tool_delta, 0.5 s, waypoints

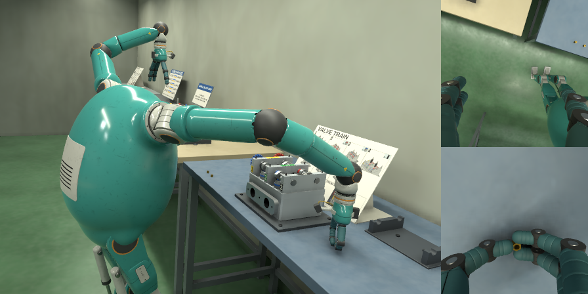R 391 540 1021, 0 100 0, 18 0 98, 0, tips 0 -10 129, 12 6 130, -12 6 130. L -288 145 1840, 0 100 0, 61 0 -79, 126, tips 0 75 145, 12 -74 147, -12 -74 147. Base. Camera 1400, 2 24 97, 100 -7 0

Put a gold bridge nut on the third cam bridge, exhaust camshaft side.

R513552422500500432500t500501499i500498499m500498499 L500500500 B500500500
